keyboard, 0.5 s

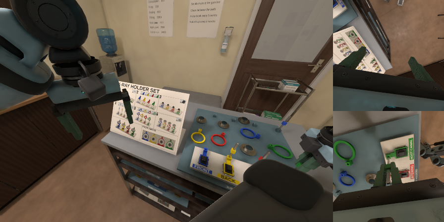R 459 371 195, 0 100 0, -38 0 -92, 13. L -154 196 206, 0 100 0, -89 0 -45, 110. Base. Camera 1357, 0 59 81, 100 0 0

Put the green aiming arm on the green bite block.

R> f6 s1 x6
